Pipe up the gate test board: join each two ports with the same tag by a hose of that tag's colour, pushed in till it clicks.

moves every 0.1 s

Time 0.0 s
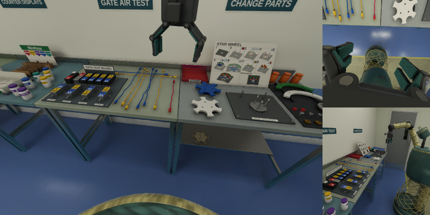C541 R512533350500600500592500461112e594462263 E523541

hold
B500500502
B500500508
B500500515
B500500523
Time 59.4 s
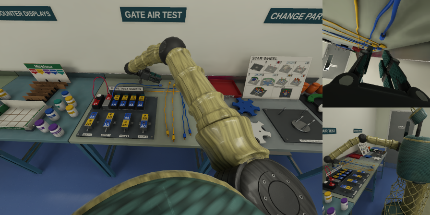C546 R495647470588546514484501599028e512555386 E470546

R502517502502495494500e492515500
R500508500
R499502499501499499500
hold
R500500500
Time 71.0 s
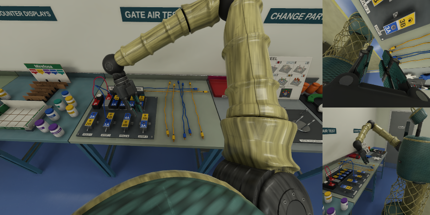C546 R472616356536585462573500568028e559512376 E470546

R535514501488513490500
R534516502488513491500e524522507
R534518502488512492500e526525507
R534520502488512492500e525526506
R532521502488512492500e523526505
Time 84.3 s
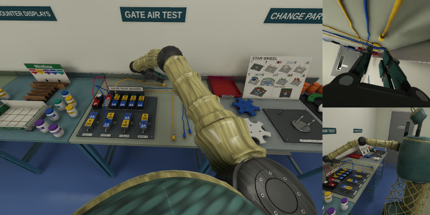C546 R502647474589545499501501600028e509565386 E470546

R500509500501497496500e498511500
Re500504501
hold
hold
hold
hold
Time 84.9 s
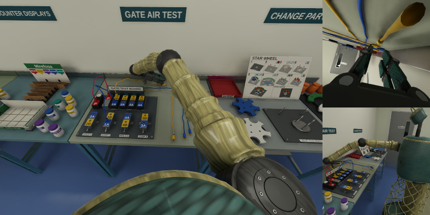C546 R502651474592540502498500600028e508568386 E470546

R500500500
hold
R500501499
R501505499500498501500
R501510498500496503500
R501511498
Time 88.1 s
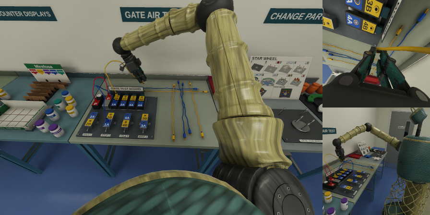C546 R468620433540591503498498600014e545520381 E470546

R464495459499501516500e514496498
R464498459499501516500e512497498
R464501459499501516500e510499499
R464503459499501516500e508502501
R464507459499501516500e507505502
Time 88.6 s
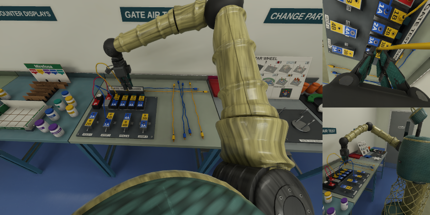C546 R447618408510599502500498600014e550518380 E470546

R464512460499502517500e505508503
R465517461500501517500e504510504
R468524464500501518500e504514506
R472531468500501518500e504519508
R480534477500501517500
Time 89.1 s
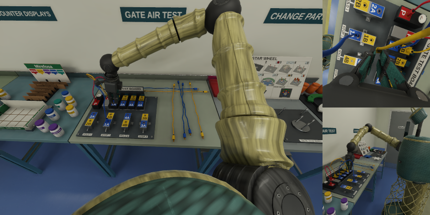C546 R429629388479598502503498600014e551524382 E470546

R488534485500501514500
R494527492500500511500
R498519497500500507500
R500510499
Re503506502
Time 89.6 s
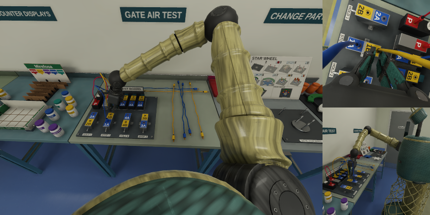C546 R426641384463593502504499600014e553530384 E470546

hold
hold
hold
R499500500
hold
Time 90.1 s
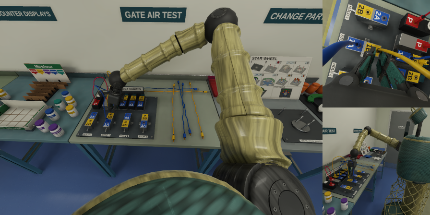C546 R426642384463593503504499600014e554532385 E470546

hold
hold
R499504498500500501500
R499508496500500502500
R499508497
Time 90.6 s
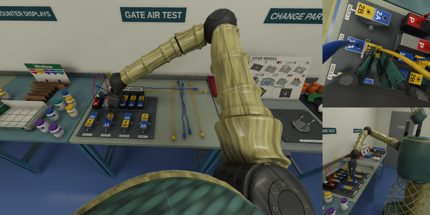C546 R426643383462592502504499600014e553533385 E470546

R499506499
R500506500
R500507500
R500508500
R500510500
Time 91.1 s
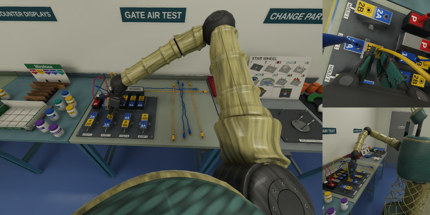C546 R425646383460592503504499600014e552534386 E470546

R500509500
hold
hold
hold
R500511500
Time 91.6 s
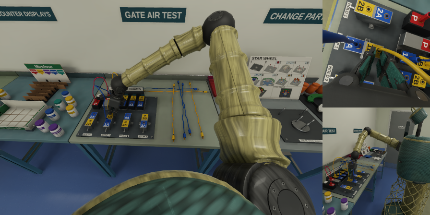C546 R425647383460592503504499600014e552534386 E470546

R500516500
R501520500
R501523500e491510503
R501521500e491510503
hold
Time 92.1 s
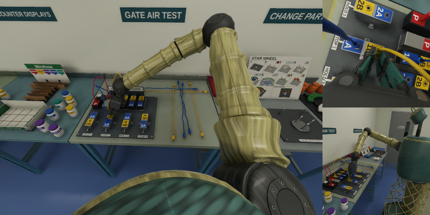C546 R425649383458591503504498600013e553536387 E470546

R501517500
hold
hold
R501510500
R501503500
R501499500
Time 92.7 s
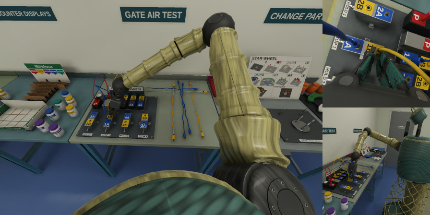C546 R426649383459591503504499600013e553535386 E470546

R501497499
hold
hold
hold
R501498499500500499515
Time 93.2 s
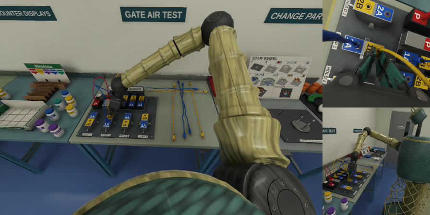C546 R426649383461592503504499600013e552534386 E470546

hold
R501499500
R500501500
R500501500
R500497500
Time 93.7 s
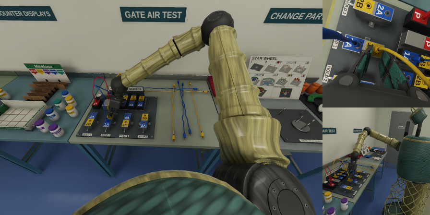C546 R426649383462592502504499600028e552534385 E470546

R500491499
R500484498500503497500e499490497
R500477497499507493500e492481494
R502469496499509490500e488473491
R505464494499511487500e486468488
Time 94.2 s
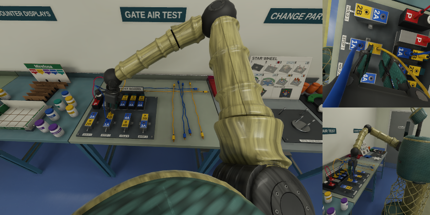C546 R427636382473596505515499599028e550526383 E470546

R510463492497513486500e489469487
R515465491496513486500e492472487
R519470491496513487500e496475488
R522474489496513487500e498478489
R526479488495513486500e500482491
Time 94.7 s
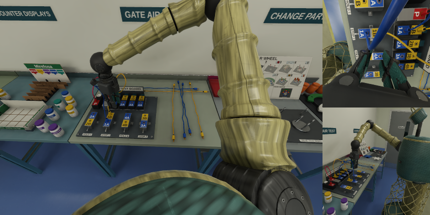C546 R437619377498600502538499592028e547511376 E470546

R528483487494513487500e503486492
R530487487493513487500e506489494
R533490488492513487500e508493496
R534493488492513488500e510495497
R534497487492513488500e511498498
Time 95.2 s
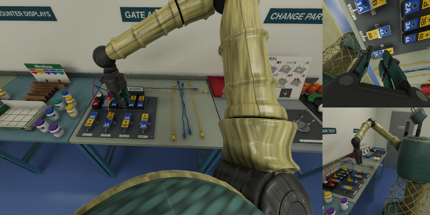C546 R452614370517598488558499582028e551506373 E470546

R535500486491513489500e514502500
R536502487490513489500e517505501
R536504488490513490500e518507502
R536507488489513490500e521509503
R537509488489513490500e522512504
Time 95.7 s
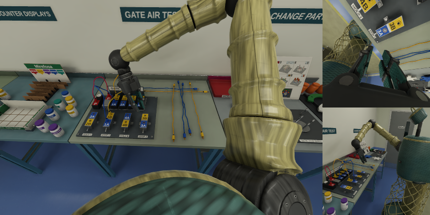C546 R474615363530588463577500564028e561508374 E470546

R537511488489513491500e525515504
R536512489488513492500
R536514489487513492500
R535516490487513493500
R534518490488513494500e532524503
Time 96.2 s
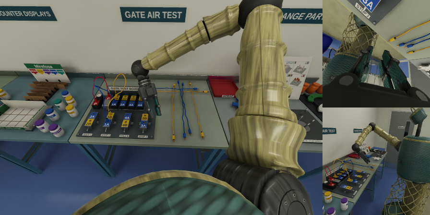C546 R494623357529572437591500542028e576517375 E470546

R534519490488513494500e533526502
R533520491487513495500
R530523492487513496500
R528524493487512497500
R526525494486512497500e526532500
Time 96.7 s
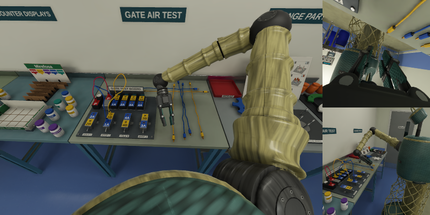C546 R511635352516552416598500519028e593532375 E470546

R523527494486512497500e524533500
R519529496487512498500
R514528497488512499500
R508523499491510500500
R504516499494507500500
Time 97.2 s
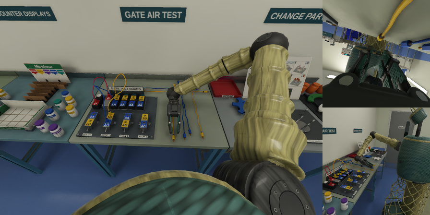C546 R519650351498532405600500498028e602548376 E470546

R501508500497503500500
hold
hold
hold
hold
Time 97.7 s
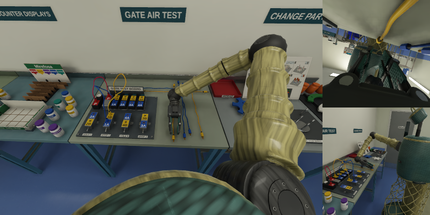C546 R519651351497530405600500497028e603550376 E470546

R498507499
R496513498500501500500e495509504
R497514499
R500511500
R500507499
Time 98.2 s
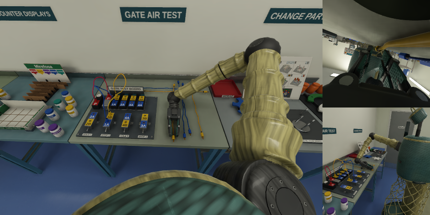C546 R518657351496530405600500496028e600553378 E470546

R499503499
hold
hold
R500500500500500500472
hold
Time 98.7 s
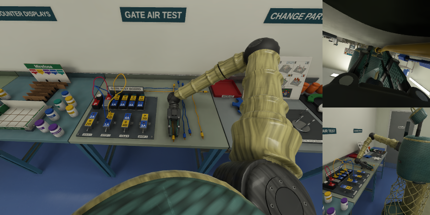C546 R518657351496530405600500496022e600553378 E470546

hold
hold
hold
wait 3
R496489498502498500500
R492478498505497500500
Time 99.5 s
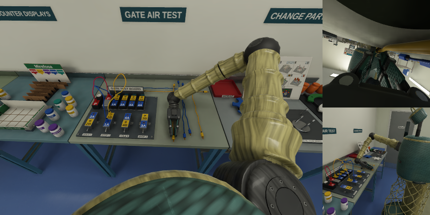C546 R518656350497531405600500497015e600552378 E470546

R488468498508496500500e502476494
R484460499509495500500e501471493
R480455503511493500500e497465493
R477454507512493500500e490464494
R475455512512493500500e485465495
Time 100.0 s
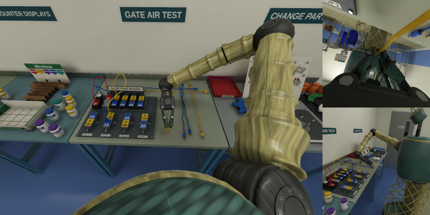C546 R509634352506549413600500507015e598535374 E470546

R474458517512493501500e481466496
R472462522513492502500e478467497
R470466526514492502500e474470498
R469470530514492502500e471473499
R469475534514492503500e470476499
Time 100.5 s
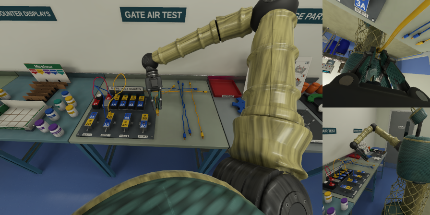C546 R493614365516569430598499522015e585518373 E470546

R469481537514492504500e469480500
R469486540514492504500e470485501
R469491542515492505500e470488501
R468496544515491506500e471492502
R469502544515491506500e473496503
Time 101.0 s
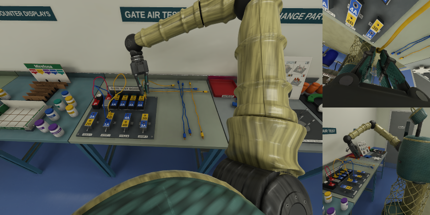C546 R476607388519586453593500537015e568510373 E470546

R470507543516491507500e475499504
R472513541516491507500e479502504
R474518538515491508500e482504505
R475523534515491509500e486507506
R476527530515491509500e490509506
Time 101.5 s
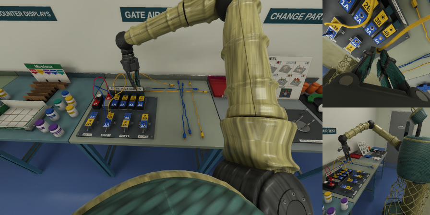C546 R461614410512598481585499552015e556512376 E470546

R478532524515491510500e493511506
R480533519514491510500e496511505
R481534514513491511500e498511505
R480533510513491511500e499511505
R479529507513491511500
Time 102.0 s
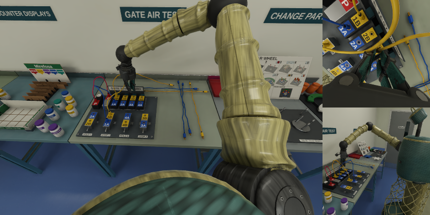C546 R449631420495600507575499566015e552518379 E470546

R479525504512492511500
R481517502510493510500
R485509500507495508500
R492504499503497504500
hold
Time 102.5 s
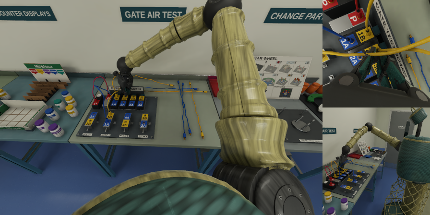C546 R439639421479596520567499574015e549519380 E470546

hold
hold
hold
hold
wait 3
R500504499501500500500
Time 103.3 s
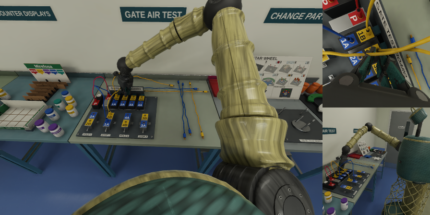C546 R440639421479596520567499574015e550519380 E470546

R499508498502500501500e498503502
R499508498
R500507499
R500506499
R499506500
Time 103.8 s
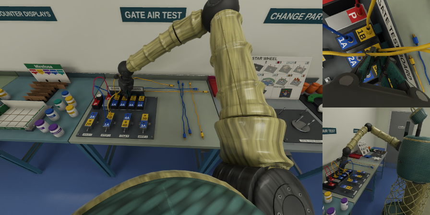C546 R440643420478595522567499574015e549521381 E470546

R500507500
R500509500
R500509500
hold
hold
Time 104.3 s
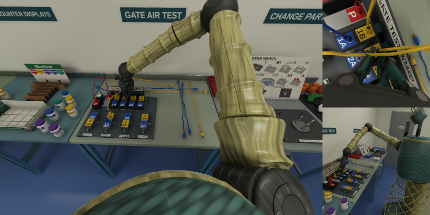C546 R439645421477595523567499574015e548521381 E470546

hold
R500510500
R500515500
R500520500
R500523500e494513505
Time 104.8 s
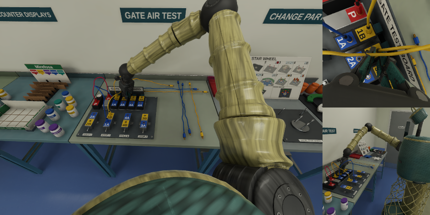C546 R439645421476594524567499574015e547521382 E470546

R501523501
R501519500
hold
hold
hold
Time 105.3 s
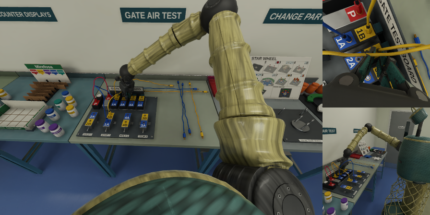C546 R439646421475594524567499574015e548522382 E470546

hold
R501510500
R501503500
R501499500
R500497500
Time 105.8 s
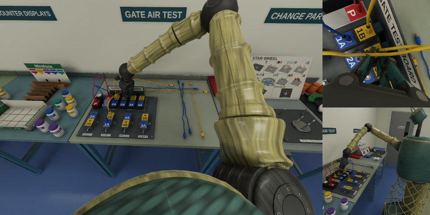C546 R440646420477595522567499574015e548521381 E470546

hold
R501497500
hold
R501497499
R500497499501500499513
R501498499
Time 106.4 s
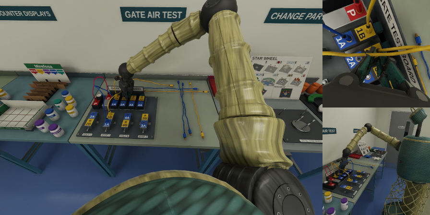C546 R440646420478595522567499574015e547522381 E470546

R501499500
hold
hold
R499497499e504502501
R499491499499500500500e506500500
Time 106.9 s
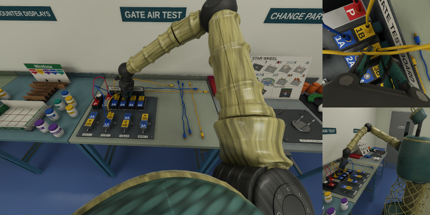C546 R440645420478595522567498574028e548522381 E470546

R500483500498499498500e505496498
R501476502496497495500e505496498
R505467505493495492500e506496498
R510460508491494490500e505496498
R517459513490493488500e503496498
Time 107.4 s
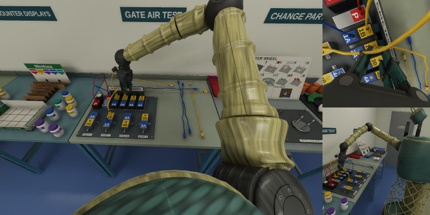C546 R442630423488599512562499579028e551519380 E470546

R523462517490492486500e499497499
R529468520490492486500e497499500
R535476523490492485500e495500500
R539484526491492485500e492503501
R540490527492492485500e489504502
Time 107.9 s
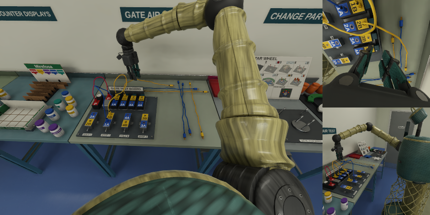C546 R459614435513599493549500587028e550519380 E470546

R542497528493492484500e487508504
R543501528493492483500e485510505
R544507528493492483500e484514506
R544510528494491483500e483514506
R544515527495491483500e482516506
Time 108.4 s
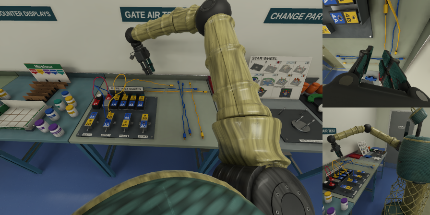C546 R481615448539591484536500593028e543525383 E470546

R542517527496492483500e481519507
R541521526496492482500e480523507
R539524525496491482500e480525507
R537528523497491482500
R535531521498492482500
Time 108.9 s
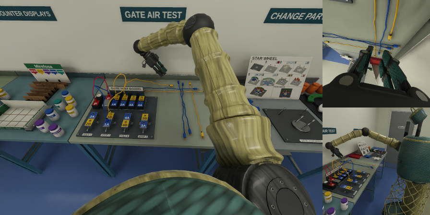C546 R505627464570570485520501598028e534537386 E470546

R531534519498491482500
R526536517498491482500
R519536513499492484500e480538504
R513534508500493486500
R508527504501494489500
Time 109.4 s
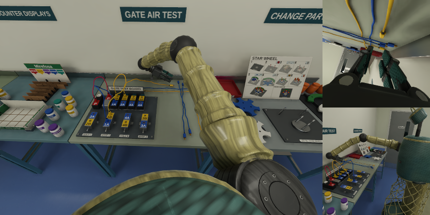C546 R518646472589546494507501600028e522556388 E470546

R502519501501495492500
R499509500
hold
hold
hold
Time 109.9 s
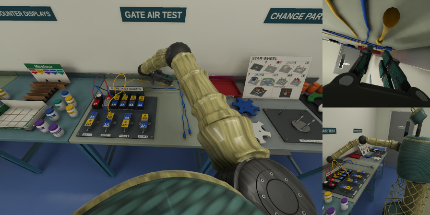C546 R518651472592540498503500600028e519561388 E470546

hold
R500505498500496502500
R501510497499493504500
R502511497499495503500
R501509499
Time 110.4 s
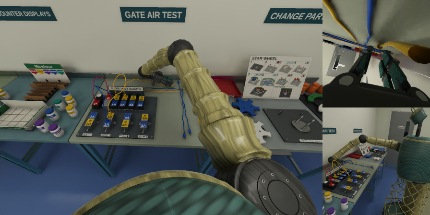C546 R519654471590543504496501600028e521559389 E470546

R499507500
R499503500
R500500499
hold
R500500499500500500472
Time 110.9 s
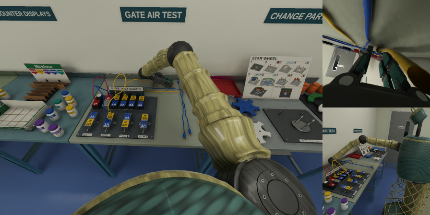C546 R519657471590543504496501600028e520560389 E470546

hold
hold
R500499500
hold
hold
hold
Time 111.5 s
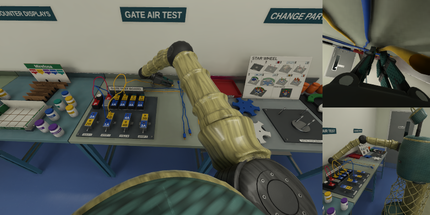C546 R519657471590543504496501600014e521560388 E470546

R499488499500500502500e509489500
R498476498500500505500e514476500
R496464494500501507500e518465498
R491458490500501508500e521461496
R484455486500501509500
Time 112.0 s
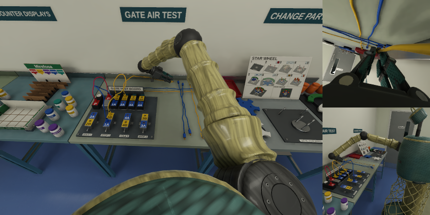C546 R517645470586550504496500600014e528546388 E470546

R479455482499501510500
R475458478499501510500
R471462476499501509500e513469491
R468465474499501509500e511473491
R467468472499502510500e509474491
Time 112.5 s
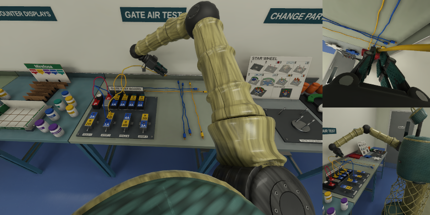C546 R502621457575566503496500600014e536526382 E470546

R465471471499502509500e506478491
R463473470500501509500e504480491
R462476469500501509500e502481491
R462477468499501509500e501483492
R462479468499501510500e500485493
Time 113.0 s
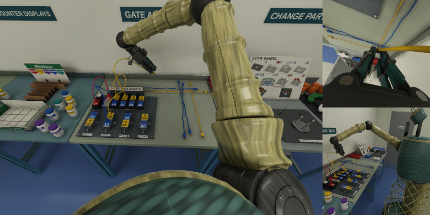C546 R483606441562578501498500600014e538514377 E470546

R461481468499501510500e498486493
R460482468499501509500e496488493
R459483467499501509500e495489494
R459484467499501510500e495490494
R459485467500501510500e494491494
